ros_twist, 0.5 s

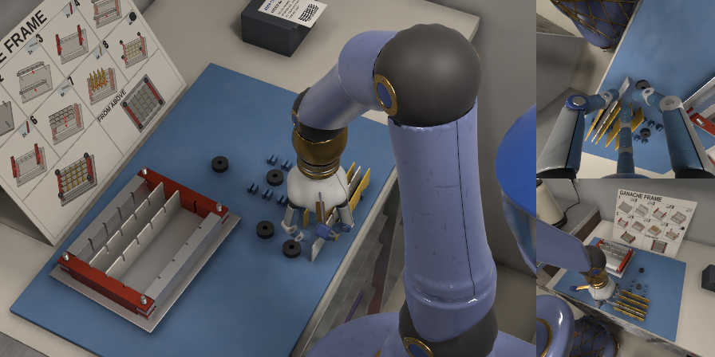R 309 -167 887, -1 0 -100, 100 1 -1, 22, tips 0 -19 146, 16 10 147, -16 9 147. Base. Camera 6 505 1912, 31 -55 -78, -88 -48 -2

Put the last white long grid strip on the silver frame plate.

twist: {linear: {x: -0.002, y: 0.000, z: -0.056}, angular: {x: 0.00, y: 0.00, z: 0.00}}
gripper: {position: 0.022}
thumb: {thumb_x: 0.000, thumb_y: 0.000, thumb_z: 0.000}
index: {index_x: 0.000, index_y: 0.000, index_z: 0.000}
middle: {middle_x: 0.000, middle_y: 0.000, middle_z: 0.000}
cmd_vel: {linear: {x: 0.000, y: 0.000}, angular: {z: 0.000}}
